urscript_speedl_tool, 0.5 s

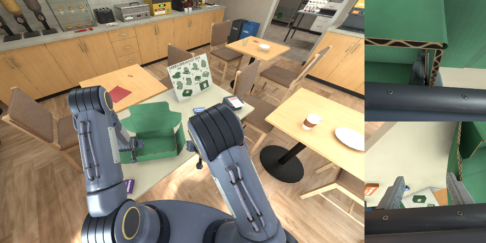R 58 671 434, -23 71 67, -97 -19 -13, 64. L -287 762 480, -7 84 54, -99 1 -14, 2. Base. Camera 781, 0 75 66, 100 0 0

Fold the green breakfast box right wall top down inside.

speedl(in_tool([-0.008, 0.015, -0.004, -0.01, 0.03, 0.00]), a=5) # right
rq_move(106) # right
speedl(in_tool([0.000, 0.000, 0.000, 0.00, 0.00, 0.00]), a=5) # left
rq_move(255) # left
set_base([0.000, 0.000, 0.000])
